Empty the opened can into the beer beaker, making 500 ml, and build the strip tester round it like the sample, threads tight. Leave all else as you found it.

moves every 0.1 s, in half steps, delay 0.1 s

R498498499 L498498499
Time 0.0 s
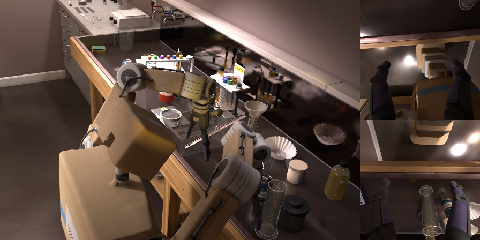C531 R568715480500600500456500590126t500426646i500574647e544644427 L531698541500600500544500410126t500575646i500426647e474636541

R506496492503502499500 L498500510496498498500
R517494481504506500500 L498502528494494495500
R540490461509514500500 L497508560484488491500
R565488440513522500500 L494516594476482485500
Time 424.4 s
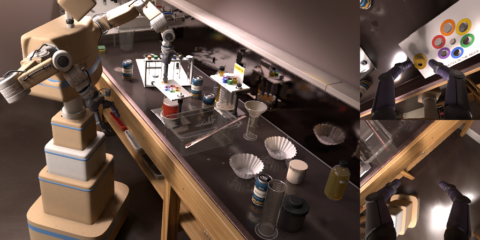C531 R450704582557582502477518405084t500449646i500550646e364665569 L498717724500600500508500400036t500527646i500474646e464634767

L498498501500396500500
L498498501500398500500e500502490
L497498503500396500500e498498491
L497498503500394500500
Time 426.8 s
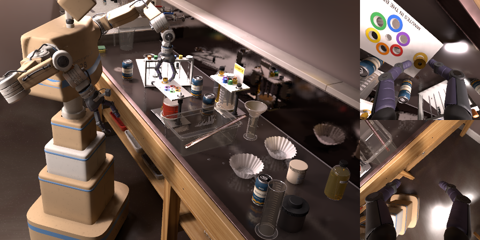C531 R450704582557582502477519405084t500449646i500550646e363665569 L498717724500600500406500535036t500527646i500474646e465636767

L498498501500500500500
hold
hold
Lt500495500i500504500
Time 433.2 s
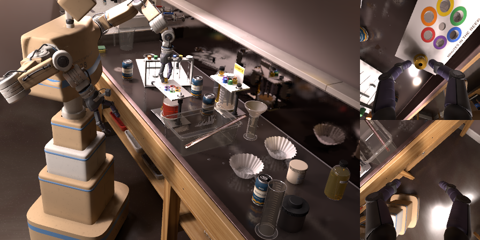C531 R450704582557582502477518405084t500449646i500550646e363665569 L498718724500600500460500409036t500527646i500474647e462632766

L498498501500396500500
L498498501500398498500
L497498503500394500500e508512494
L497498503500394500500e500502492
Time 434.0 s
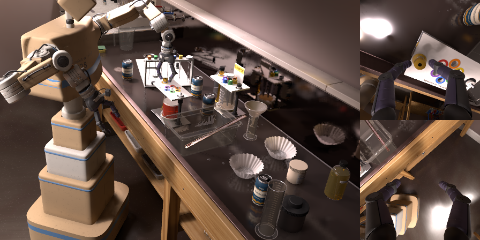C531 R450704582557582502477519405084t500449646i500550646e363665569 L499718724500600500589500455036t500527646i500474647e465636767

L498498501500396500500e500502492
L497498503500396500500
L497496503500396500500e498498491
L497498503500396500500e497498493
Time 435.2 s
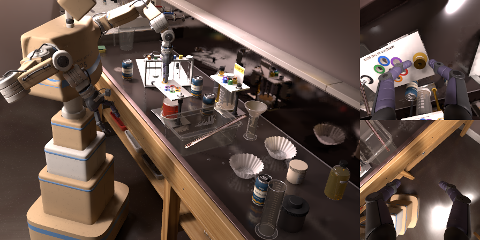C531 R450705582557582502477518405084t500449646i500550646e363665569 L498718724500600500466500594036t500527646i500474647e465636767

L499496504500398500500e499502494
L498498501500400500500e499502494
L497498503500416500500
L497498503500438498500
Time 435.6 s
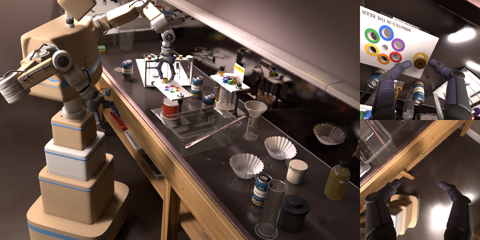C531 R450704582557582502477519405084t500449646i500550646e363665569 L499717724499600501414499551036t500527646i500474647e465636766

L497498503499464498500
hold
hold
hold
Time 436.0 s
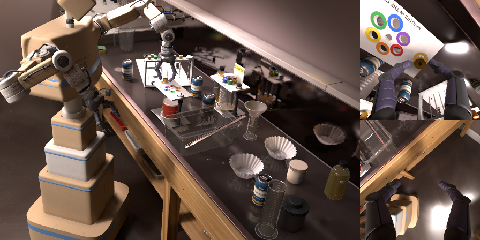C531 R450704582557582502477518405084t500449646i500550646e363665569 L499718724500600500407500536036t500527646i500474647e466637767

Lt500495500i500505500
hold
Lt500495500i500505500
Lt500495500i500505500
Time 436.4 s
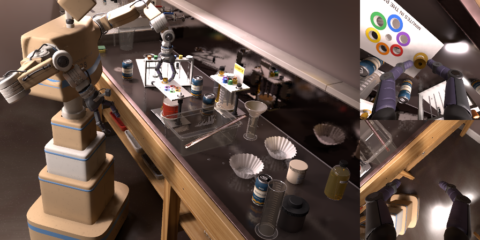C531 R450704582557582502477519405084t500449646i500550646e363665569 L499718724500600500407500537028t500523646i500478647e466637767

Lt500495500i500505500
Lt500498500i500505500
Li500502499
Lt500494498i500509497
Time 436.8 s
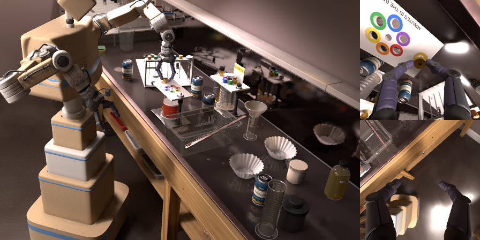C531 R450704582557582502477518405084t500449646i500550646e363665569 L498717724500600500407500537023t500520646i500481647e466637767

Lt500489496i500515494
Lt500486494i500519492
L497498503500504500500
L498498501500522500500t500486495i500519493
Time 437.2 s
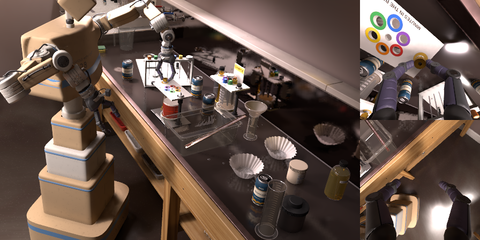C531 R450704582557582502477518405084t500449646i500550646e363665569 L498718724500600500407500537020t500519646i500482646e466637767

L498496501500546500500
L498496501500572500500e490486489
L497498503500592500500
L497498503500602502500
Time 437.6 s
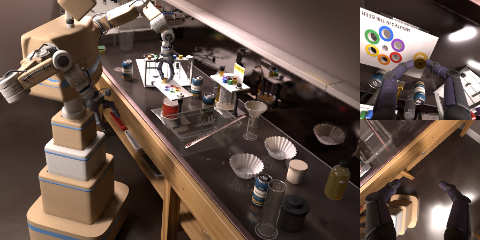C531 R450704582557582502477518405084t500449646i500550646e363665569 L499718724500600500429500571020t500518646i500482646e465635767

L497498503500602502500
L497498503500606500500
L497498503500604500500e499500494
L497498503500604500500e505508495
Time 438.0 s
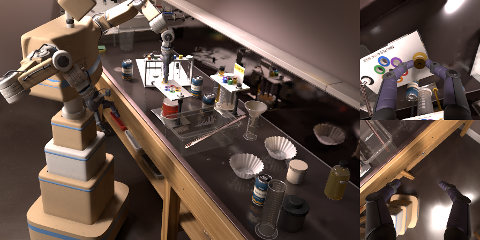C531 R450704582557582502477519405084t500449646i500550646e363665569 L499718724500600500498500600020t500518646i500482646e463632766

L497498503500602500500
L497498503500602500500e499504494
L497498503500604500500e503508495
L497498503500602500500
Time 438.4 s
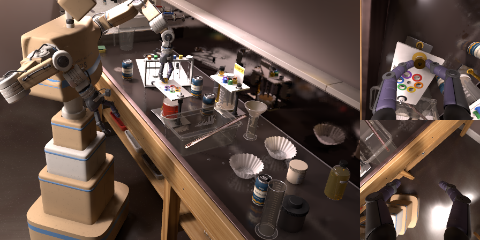C531 R450705582557582502477518405084t500449646i500550646e363665569 L499718724500600500567500574020t500518646i500482646e463632766

L497498505500598500500e501502494
L497498505500584500500
L497498505500564500500
L497498505500534500500
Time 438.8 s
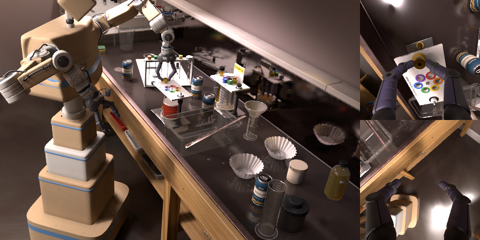C531 R450705582557582502477519405084t500449646i500550646e363665569 L498718724500600500599500513020t500518646i500482646e463632766

L499498506500512500500
hold
hold
L499498506500520498500t500484493i500524489e503506495
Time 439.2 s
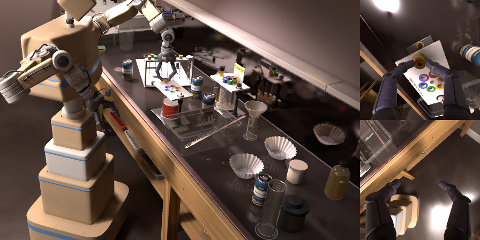C531 R450705582557582502477519405084t500449646i500550646e363665569 L498718724500600500600500507020t500518646i500482646e462631766

L499498506500546500500t500475487i500536479e505510495
L499498506500568500500t500470484i500542473
L499496506500582500500t500470484i500542473e501504494
L499496506500588500500i500542473
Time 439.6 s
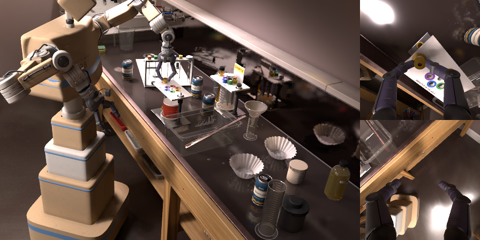C531 R450705582557582502477519405084t500449646i500550646e364665569 L498718724500600500596501471018t500517645i500483646e463632766

L499496506500592500500e501504494
L499496506500590498500
L499496506498592500500e501502496
L499496506500594500500e503506497
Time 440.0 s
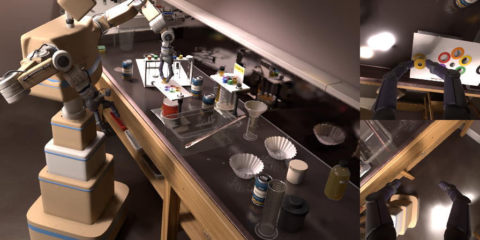C531 R450704582557582502477519405084t500449646i500550646e363665569 L498718724500600500557501418018t500517645i500483646e463632766

L499496504500590500500
L499496504500578500500e499502494
L499496504498560500500
L505496505499546498500
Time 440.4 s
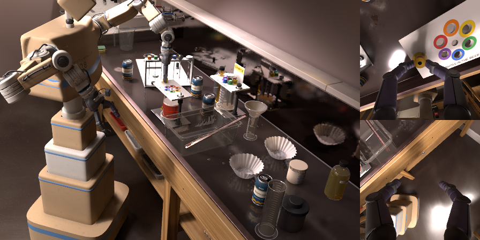C531 R450704582557582502477519405084t500449646i500550646e363665569 L497718724499600500501500400017t500517645i500484646e463632765

L507496504500536498500e501504494
L508496502500530498500e503508495
L506496499499526498500e503506497
L506496499499526498500
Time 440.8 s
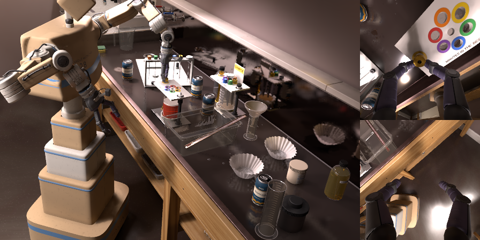C531 R450704583557582502477518404084t500449646i500550646e364665569 L497718724499600501476501403016t500516645i500483646e463633766

L506496499499524498500
L507496497499522498500
L509494496499518498500
L508496494498512500500t500484491i500530480
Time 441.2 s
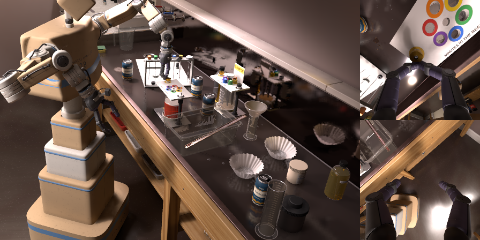C531 R450704583557582502477518404084t500449646i500550646e364665569 L498718725499600501460500408000t500503639i500496641e463632766

L505498497
Lt500508506i500495505
Lt500507506i500496505
Lt500505504i500497504
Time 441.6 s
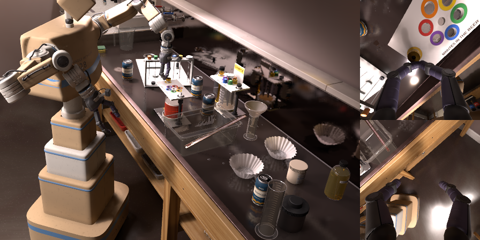C531 R450704582557582502477519405084t500449646i500550646e364665569 L497717724499600501457500410000t500507643i500494643e463632765

Lt500499502i500499503
L500498502500500500500t500496500i500500502
Lt500496500i500501502
Lt500492496i500508496
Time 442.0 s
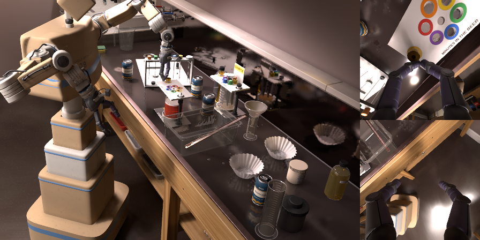C531 R450705582557582502477518405084t500449646i500550646e364665569 L497717724499600501457500410000t500508646i500494646e462632765

Lt500481490i500525485
Lt500471481i500538471
Li500538471
L498498501497500497500t500487490i500522485
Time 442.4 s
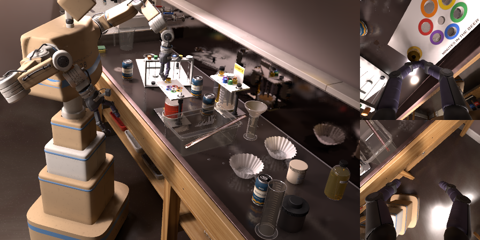C531 R450704582557582502477518405084t500449646i500550646e364665569 L497717725499600501457500410000t500505645i500495645e462632766

L497498503t500510499i500493498
L497498503497498497500t500524501i500476502
Lt500523502i500474503
Lt500516502i500476504
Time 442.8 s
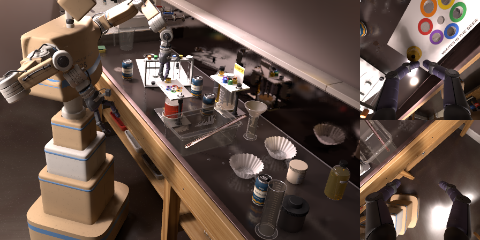C531 R450704582557582502477519405084t500449646i500550646e363665569 L497717724500600499457499410026t500524645i500482645e463631768

Li500484502
L500498502500500500500t500501500i500495500
Lt500499500i500501500
Li500504500
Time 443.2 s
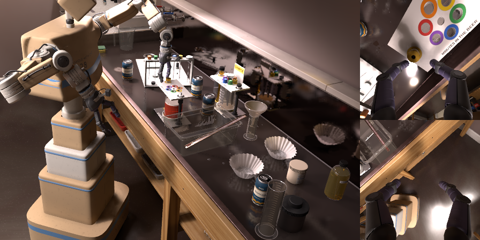C531 R450704582557582502477518405084t500449646i500550646e363665569 L497717724500600499457500410045t500530646i500468647e463631768

hold
hold
L501498504t500499500i500502499
L505498505
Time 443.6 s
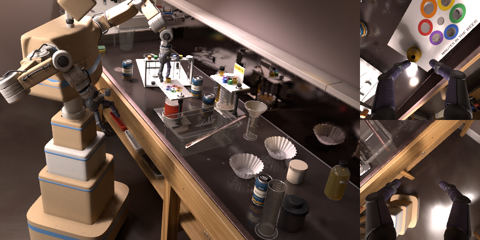C531 R450704582557582502477519405084t500449646i500550646e363665569 L497717725500600499457500410040t500528646i500472647e463631768

L511500507
L515500508
L517500506
L513500505
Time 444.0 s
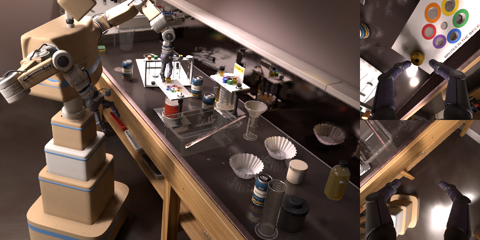C531 R450704582557582502477518405084t500449646i500550646e363665569 L500718725500600499457500410038t500528646i500473646e463632767

L509500504e508514492
L505498505500494500500e510516494
L501498504500474500500
L499498504500448500500
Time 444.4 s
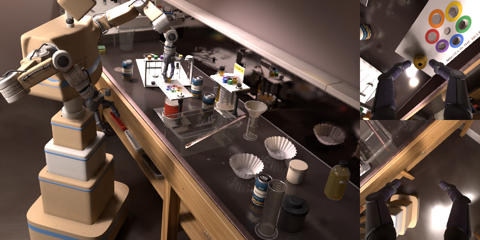C531 R450704582557582502477518405084t500449646i500550646e363665569 L502718726500600499461499408038t500528646i500473646e464634766

L497498503500422500500
L497498503500404500500
L497498503500394500500e505512495
L497498503500394500500e499502494
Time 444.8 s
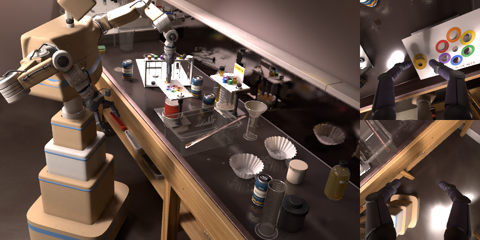C531 R450704582557582502477518405084t500449646i500550646e363665569 L502718726500600500530500404038t500528646i500473646e466637767

L498498501498396500500e497498493
L498498501498400500500
L497498503500418502500e501506494
L497498503500442502500
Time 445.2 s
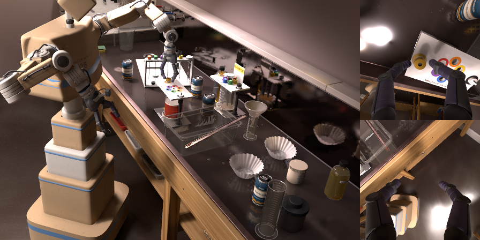C531 R450704582557582502477519405084t500449646i500550646e363665569 L502718726501600499580499440038t500528646i500473646e466637767

L497498503500470500500
L497498503
hold
hold
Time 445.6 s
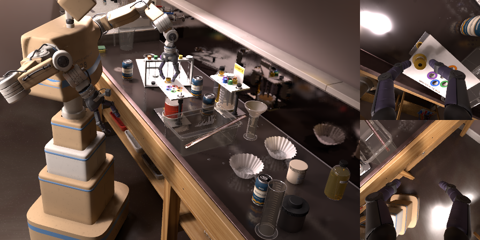C531 R450704582557582502477519405084t500449646i500550646e363665569 L502718726500600499590499457038t500528646i500473646e466637767

Lt500495500i500504500
hold
hold
L496498501t500495500i500504500
